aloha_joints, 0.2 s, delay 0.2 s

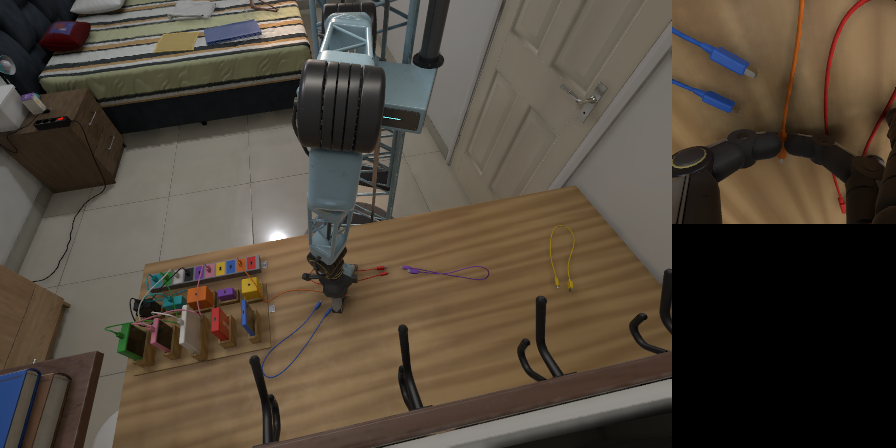R joints -16 71 -7 118 -61 -15 -116, 501 101 12, -5 11 -99, -99 -16 3, 2, tips 0 -15 157, 30 111 168, 0 10 159, -30 105 171. Torso joints 728. Camera 904 253 1016, -54 -21 -81, -31 95 -4
[-0.275, 1.248, -0.120, 2.051, -1.069, -0.268, -2.017, 0.01, 0.000, -0.015, 0.157, 0.030, 0.111, 0.168, 0.000, 0.010, 0.159, -0.030, 0.105, 0.171, 0.728]

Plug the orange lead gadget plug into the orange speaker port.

[-0.276, 1.245, -0.121, 2.054, -1.068, -0.271, -2.018, 0.00, 0.000, 0.004, 0.145, 0.030, 0.099, 0.175, 0.000, -0.021, 0.136, -0.030, 0.097, 0.175, 0.728]
